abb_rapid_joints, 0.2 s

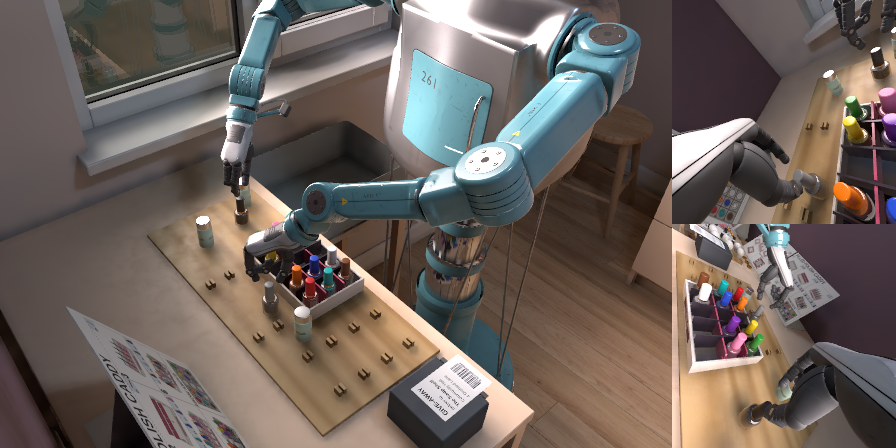R joints 35 71 -60 113 56 -34 11, 421 -288 118, 4 2 -100, 82 57 4, 17, tips 15 24 125, 15 69 125, 6 44 74. L joints 79 13 -108 77 47 -35 51, 524 -32 105, 3 -3 -100, -77 64 -5, 16, tips 15 -25 124, 15 -70 126, 6 -43 73. Torso joints 397. Base. Camera 947 677 922, -49 -59 -64, -78 63 1
T_ROB_R: MoveAbsJ [35.4,70.6,-59.5,112.7,56.2,-34.5,10.9], vmax, fine, tool0;
T_ROB_R: g_MoveTo 17.0;
T_ROB_R: Set_thumb [15.2,24.4,124.9];
T_ROB_R: Set_index [15.4,69.0,125.1];
T_ROB_R: Set_middle [6.2,43.7,74.3];
T_ROB_L: MoveAbsJ [78.7,12.5,-107.9,77.1,46.8,-35.0,51.0], vmax, fine, tool0;
T_ROB_L: g_MoveTo 16.3;
T_ROB_L: Set_thumb [14.6,-25.0,124.5];
T_ROB_L: Set_index [15.1,-69.6,126.0];
T_ROB_L: Set_middle [6.5,-43.0,73.5];
Set_torso [397.4];
Set_base [0.0,0.0,0.0];

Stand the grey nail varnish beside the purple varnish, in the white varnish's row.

T_ROB_R: MoveAbsJ [35.0,70.2,-60.2,110.3,57.3,-32.7,8.6], vmax, fine, tool0;
T_ROB_R: g_MoveTo 16.9;
T_ROB_R: Set_thumb [15.3,24.2,124.9];
T_ROB_R: Set_index [15.4,68.7,125.0];
T_ROB_R: Set_middle [6.1,43.9,74.6];
T_ROB_L: Set_thumb [14.7,-25.1,124.5];
T_ROB_L: Set_index [14.7,-69.7,125.9];
T_ROB_L: Set_middle [6.4,-43.1,73.7];
Set_base [-0.1,0.1,0.0];
